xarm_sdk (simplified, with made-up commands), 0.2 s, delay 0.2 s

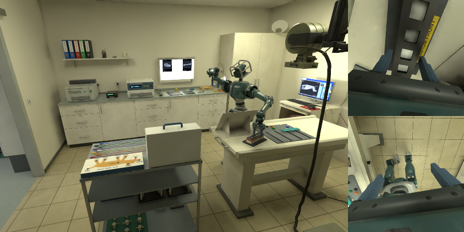R 319 -149 429, 0 0 -100, 0 -100 0, 110. L 399 643 71, -1 0 -100, 13 -99 0, 61. Base. Camera 1896 1748 876, -42 -84 -34, -89 46 -1
right.set_servo_cartesian([319.2, -149.0, 429.3, -180.0, 0.0, 0.0])
right.set_gripper_position(850)
left.set_servo_cartesian([399.1, 643.4, 70.7, 179.9, 0.4, 7.5])
left.set_gripper_position(475)
base.move(0.0, 0.0, 0.0)

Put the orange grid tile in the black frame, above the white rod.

right.set_servo_cartesian([319.3, -148.9, 429.3, -180.0, 0.0, 0.0])
left.set_servo_cartesian([396.9, 643.2, 81.4, 179.8, 0.4, 7.5])
left.set_gripper_position(474)
base.move(-0.1, 0.0, 0.0)
